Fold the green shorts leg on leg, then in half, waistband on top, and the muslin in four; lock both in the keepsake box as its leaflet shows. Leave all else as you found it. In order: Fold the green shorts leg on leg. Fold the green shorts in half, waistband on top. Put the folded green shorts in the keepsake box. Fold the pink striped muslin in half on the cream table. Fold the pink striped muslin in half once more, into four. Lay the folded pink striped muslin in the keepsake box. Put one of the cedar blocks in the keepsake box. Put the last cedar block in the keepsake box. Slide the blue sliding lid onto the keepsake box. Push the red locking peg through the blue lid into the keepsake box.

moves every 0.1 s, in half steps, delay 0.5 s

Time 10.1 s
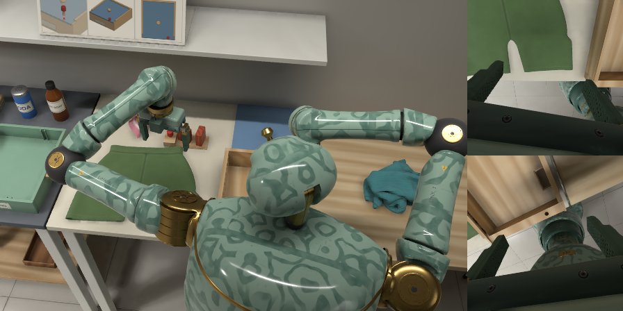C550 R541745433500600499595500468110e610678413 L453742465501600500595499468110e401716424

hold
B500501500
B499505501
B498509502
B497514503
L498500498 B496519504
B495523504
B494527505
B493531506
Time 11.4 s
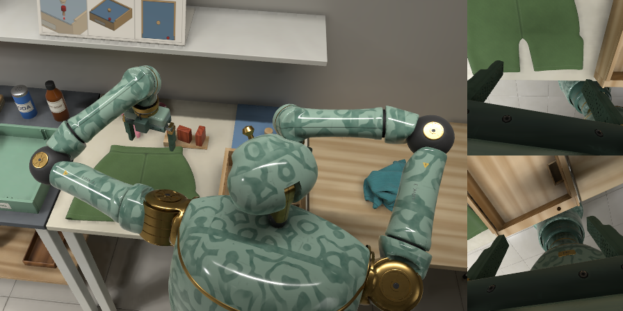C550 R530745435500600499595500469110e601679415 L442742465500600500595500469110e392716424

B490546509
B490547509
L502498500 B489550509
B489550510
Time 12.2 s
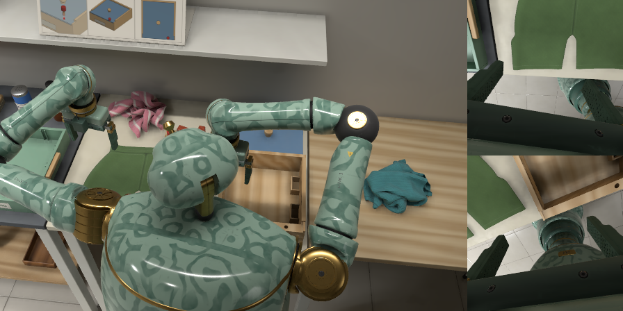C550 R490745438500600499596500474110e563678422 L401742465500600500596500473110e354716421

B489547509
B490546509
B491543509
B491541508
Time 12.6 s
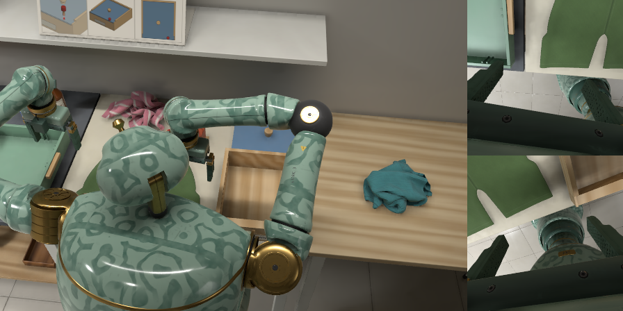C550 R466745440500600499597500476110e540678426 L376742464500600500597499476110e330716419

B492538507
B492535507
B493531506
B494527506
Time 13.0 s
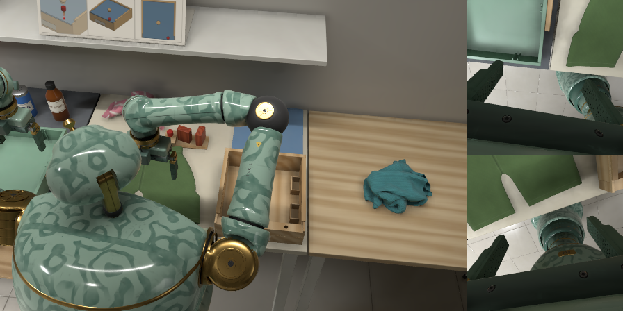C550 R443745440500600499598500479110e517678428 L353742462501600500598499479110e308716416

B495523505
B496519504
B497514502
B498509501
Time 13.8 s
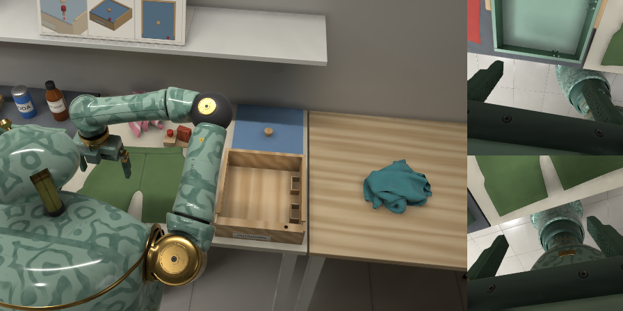C550 R415745440500600499598500482110e487678431 L324742459501600500598499482110e279716411

hold
R500502500 L500502500
R500514500e495496495 L500514500e500510500
R500530500e493498493 L500530500e498524502
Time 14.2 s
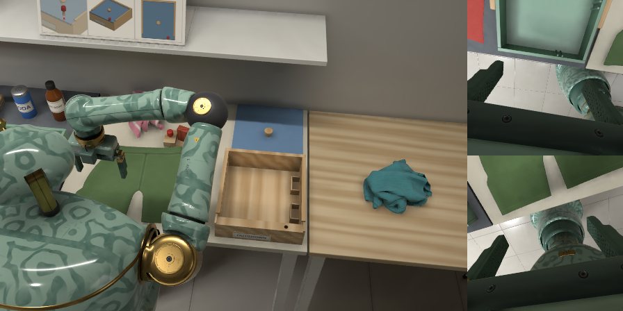C550 R413745440500600499598500483110e484678431 L322742459501600500598499482110e276716411

R500546502498500500500e494512497 L500546502498500500500e498536500
R500552502e494522503 L500554502e497534496
R500554500e495526507 L500556498e497530490
R500546498e495524505 L499548496e496522486
R499534496e496518503 L499534496e498506484
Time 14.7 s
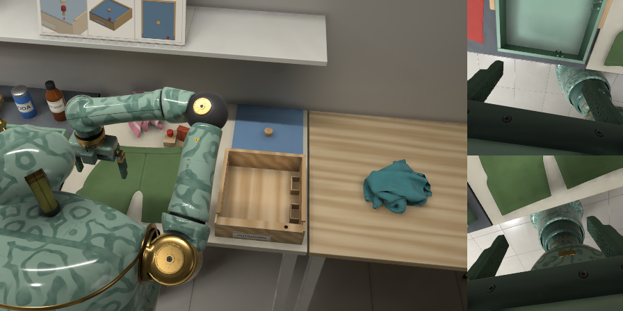C550 R413746440500600499598500483110e484678431 L322743459500600500598499482110e276716411

R501522496502500500500e497514496 L499520496e501480476
R501508496e497504494 L499508496502500500500e508446469
L500498498e505454475
Le503478490
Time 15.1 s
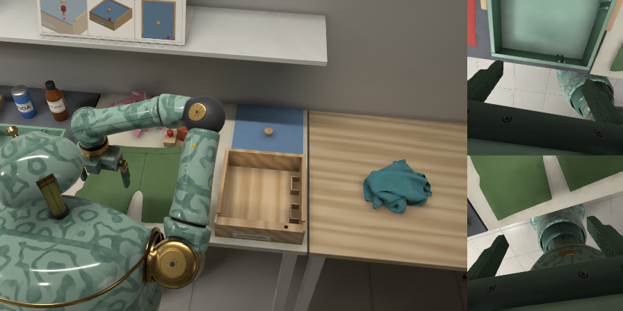C550 R413757441500600498598500482110e483682432 L322755459500600499598499482110e276724410

hold
hold
hold
R500500498 L502502500500498498500
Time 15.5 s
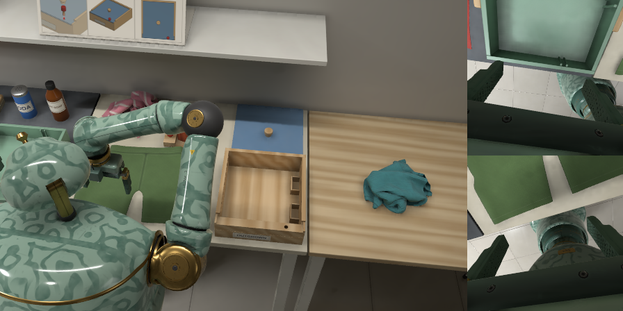C550 R413763441500600499598500482110e482685431 L322760459500600499598500482110e276720405

L505506505499496494500e497520508
L512512515498492488500e496534517
L519518524498490482500e495546521
L528524531497488478500e498558533
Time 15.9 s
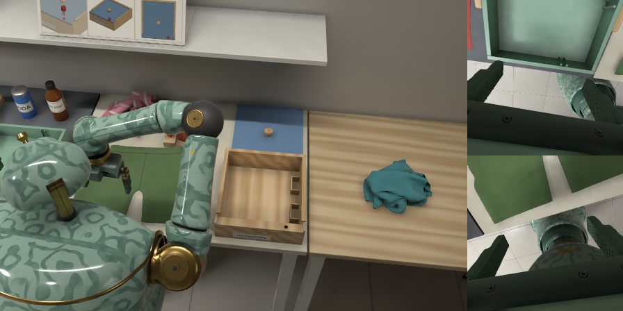C550 R413762440500600499598500482110e482685431 L322760459500600500598500482110e276717404

L541526537495488476500
L557528547493488477500e512570563
L574528553491490477500e526566577
L590520555491496481500e540552592
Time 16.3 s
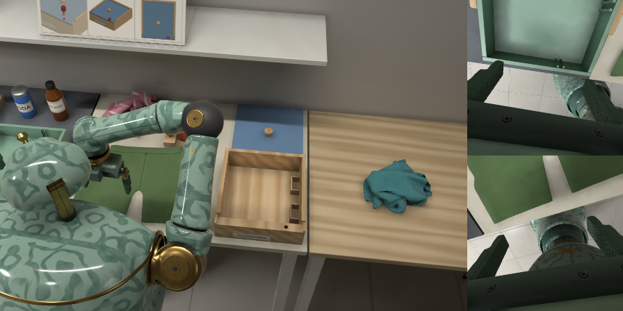C550 R413762440500600499598500482110e482685431 L323761460505600499599495485110e276720406

L602512553490500487500e552536600
L612504554491502495500e564516606
L616496551494502503500e577496607
L615488543499504510500e584474600
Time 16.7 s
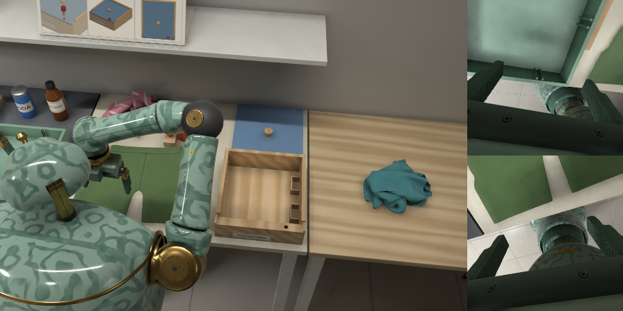C550 R413762440500600499598500482110e482685431 L331767468522597497597478495110e277734415

L606482536502504518500e586458587
L591478532507502523500e586444573
L578474528511500525500e582438558
L561474522513498524500e570438539
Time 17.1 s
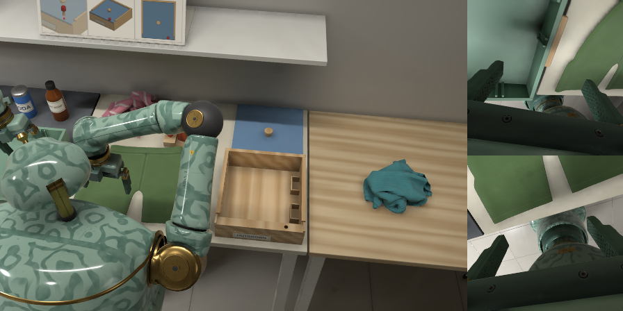C550 R413762440500600499598500482110e482685431 L351770480532594489595468498110e287742436

L547476518513498522500e562444528
L532480516513498519500e549456518
L522484511510498513500e534468510
L511488507507498507500e519478504
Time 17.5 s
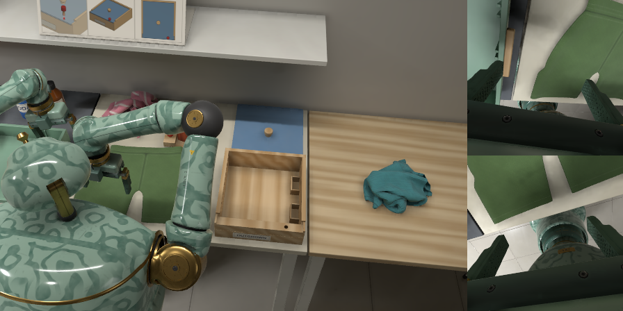C550 R413762440500600499598500482110e482685431 L373767489520597489598480496110e306734456

L504494501
hold
hold
hold
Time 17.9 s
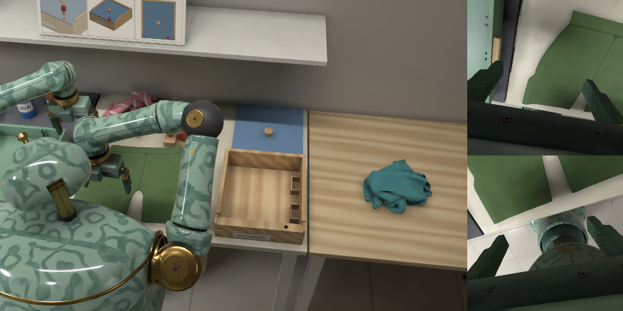C550 R413762440500600499598500482110e482685431 L384762493503600497600497496110e320722463

hold
hold
hold
R468508504500496500489 L514514512500500500489
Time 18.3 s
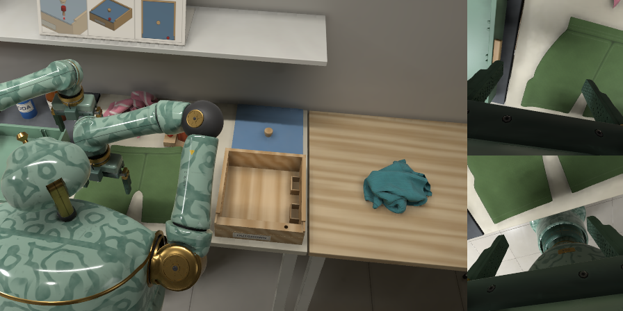C550 R413762440500600499598500482110e482685431 L386761494500600500600500497110e322719463

R437520510500492500474 L526532527500500500474
R419532515502492500500 L533546538
R417540513502490500483 L534552540500500500483
R419550511500488500500 L535558536
R425558510500488502487 L532564532502500500487
R433566509502490502500e436558521 L528570529
R444570507502492502500e449572525 L521572521
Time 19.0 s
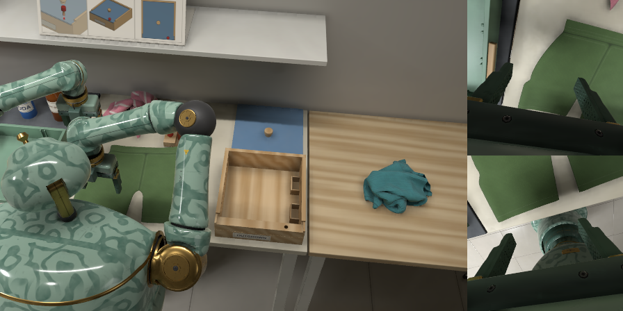C550 R407764441500600499599500485084e475687433 L388764497500600500600500497084e325721465

R456576506502494500500e459578524 L516572516e512526500
R466578504502498500496e469582522 L514570512500500498496e516548500
R476578503e480580519 L509564509
R482570502500500502500e490576515 L504556503
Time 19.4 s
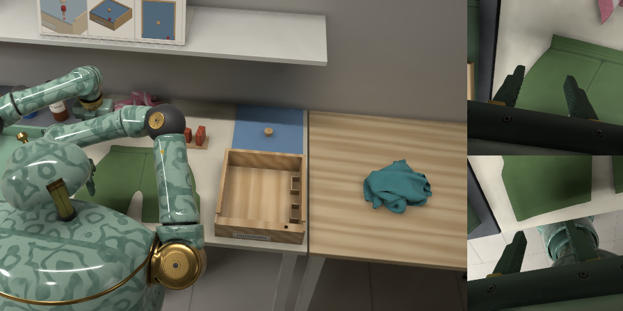C550 R390774444501600499600499493054e458695438 L395776505500600499600500497054e334729468

R490544499e495550509 L502534500
Re501520504
hold
L500498500
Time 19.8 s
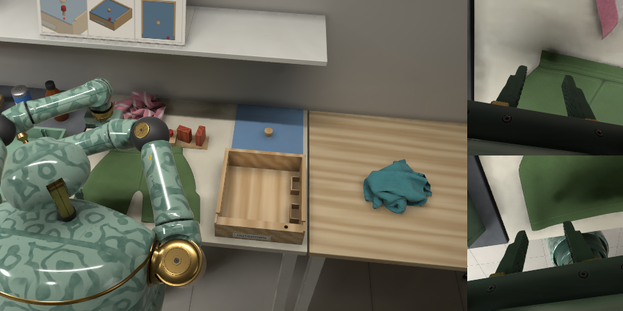C550 R380790445501600500600499497050e448711442 L399791509500600499600500497050e339738470

hold
hold
hold
hold
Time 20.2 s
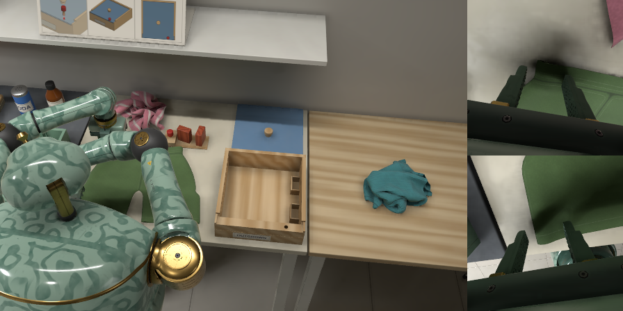C550 R378800445500600499600500497050e447722444 L400799510500600499600500497050e340744469

hold
R500508498 L500506498
R500514498 L500514498
R500512498 L500512498
L502504500
hold
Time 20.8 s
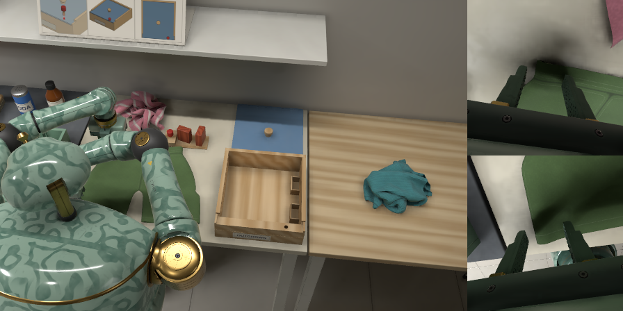C550 R378800445500600500600500497050e447722445 L400799510500600499600500497050e340744469

hold
R500502500 L500502498
R500506500 L500506498
hold
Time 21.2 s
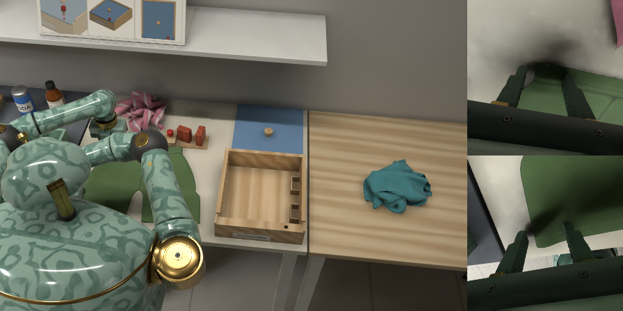C550 R378802445500600500600500497050e447723445 L400802510500600499600500497050e340745469

hold
hold
R500502498
R500504498
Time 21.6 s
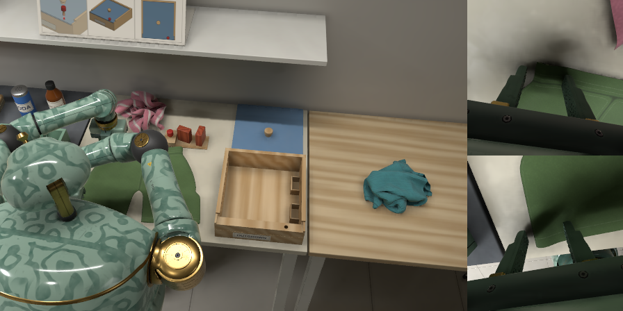C550 R378802445500600500600500497050e447723445 L400802510500600499600500497050e341746469

hold
R502502500
hold
hold
R500504500
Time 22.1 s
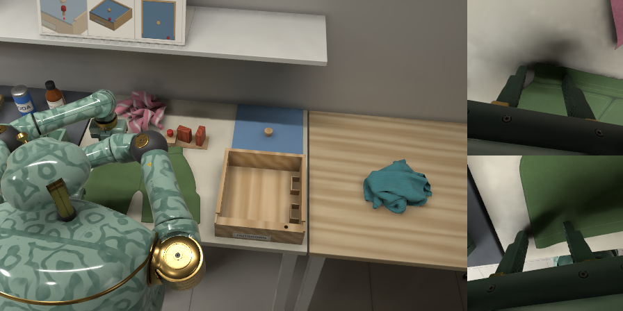C550 R378803445500600500600500497050e447724445 L400802510501600500600499497050e340746469

R500506500
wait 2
R500506498500500500495 L500502500500500502495
R500504498500500500490 L500502500500500502490
R500504500500500502500
R498504500500500502497
L498504500500500500497
hold
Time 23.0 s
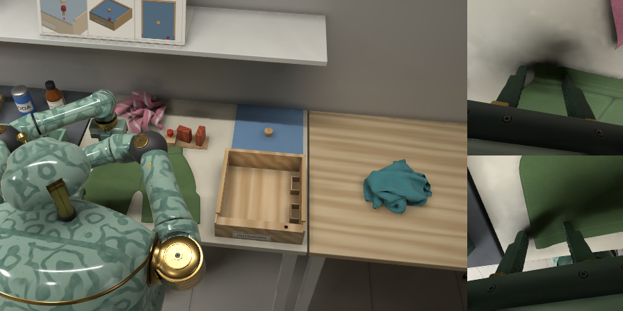C550 R378803445501600500600499497050e446724445 L400802510501600500600499497048e340746469

hold
R500504498500500502495 L498502500500500502496
hold
hold
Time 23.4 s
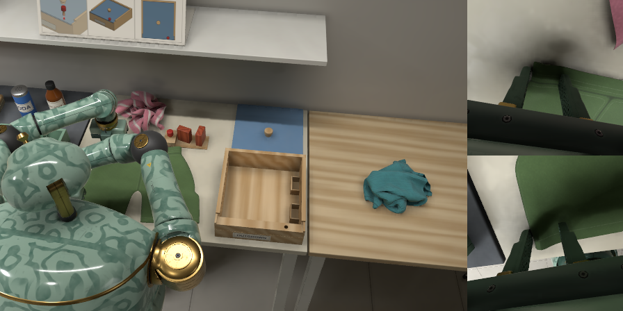C550 R378803445501600500600499497037e446724445 L400802510501600500600499497037e341746469

hold
R498504498500500500494 L498504498500500502493
hold
hold
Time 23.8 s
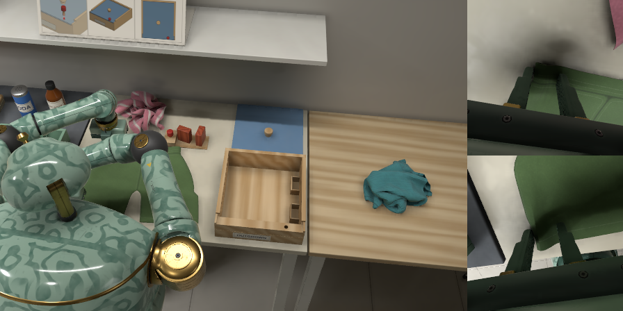C550 R378803445501600500600499497033e446724445 L400802510501600500600499497033e341746469

hold
R500504500500500502495 L498504500500500500495
hold
hold
hold
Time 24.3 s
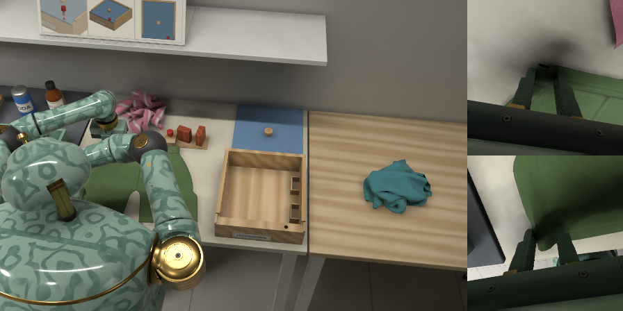C550 R378803445501600500600499497027e446723445 L400802510500600500600500497027e341746469

R498504498498500500494 L496504501500500502494
hold
hold
hold
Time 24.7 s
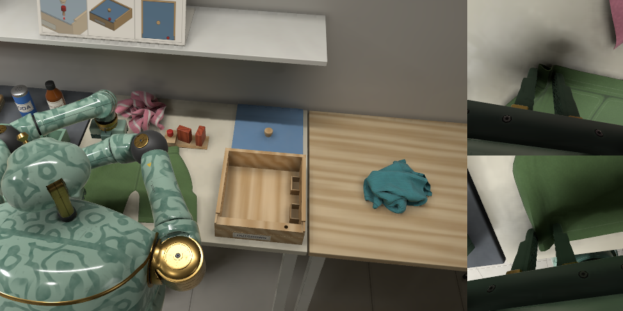C550 R378803445500600500600500497022e446723445 L400802510501600500600499497022e340746469

R498504498500500502494 L498502500498500500494
hold
R500504500
hold
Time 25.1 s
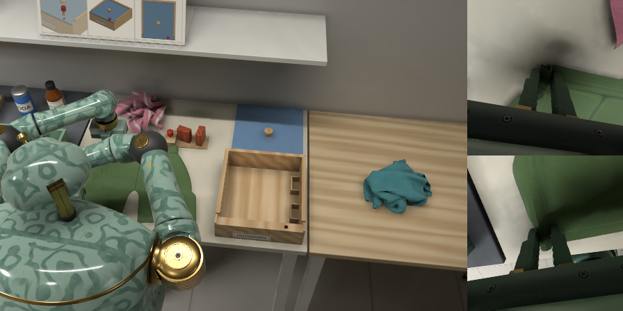C550 R378803445501600500600499497017e446724445 L400802510500600500600500497017e340746469

R500504500500500500494 L498504500502500502494
R500504500500500500494 L498504500502500502494
L498504500500500500500
hold
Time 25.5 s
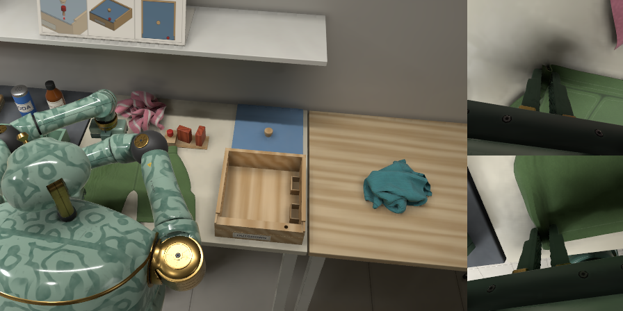C550 R378803445500600500600500497012e446724445 L400802510501600499600499497012e341746469

hold
hold
hold
hold
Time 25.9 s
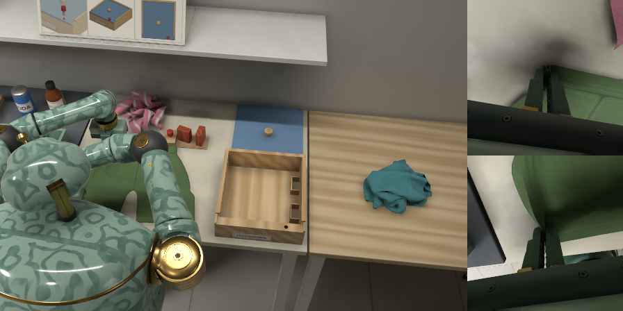C550 R378803445500600500600500497004e447724445 L400802510500600500600500497007e340746469

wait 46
R500494498 L500498500
R500482498 L500492500
R502474498 L502486500
R506468497 L502482500
R510464499 L504480497
R512462498 L506478499
R516462498 L510476499
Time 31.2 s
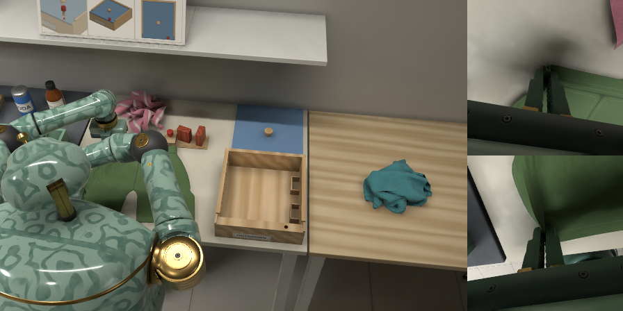C550 R378802445500600500600500497004e447723445 L400802510501600500600499497007e340746469

R520460497 L512476498
R526458497 L514478498
R530458498 L516476500
R536458495 L522476497
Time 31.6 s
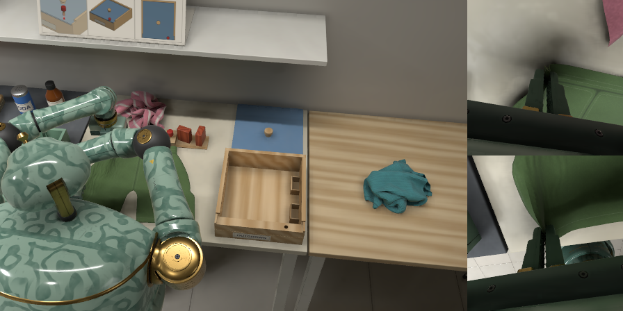C550 R380795445500600500600500497004e449719445 L400798510501600500600499497007e341744469

R542458496 L526476497
R550460495 L528476498
R554464495 L530478498
R560466496 L532480496
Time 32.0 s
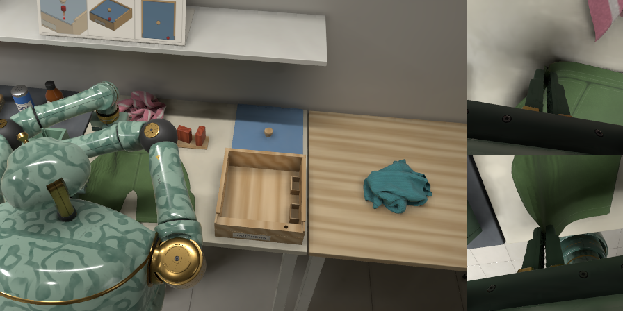C550 R384787445500600500600500497004e453713444 L403793510500600500600500497007e343741470

R564470496 L534482498
R568474495 L538484497
R572478495 L540486497
R574484494e575494486 L542488496
